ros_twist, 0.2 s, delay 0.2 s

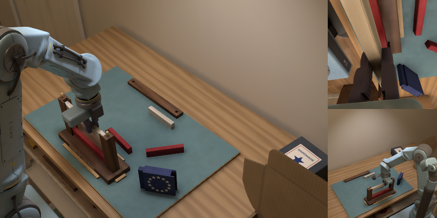R 387 130 150, 0 1 -100, 100 0 0, 12. Camera -36 -721 1026, 46 58 -67, 75 -66 -6

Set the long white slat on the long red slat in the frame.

twist: {linear: {x: 0.000, y: -0.002, z: -0.110}, angular: {x: 0.00, y: 0.00, z: 0.00}}
gripper: {position: 0.000}
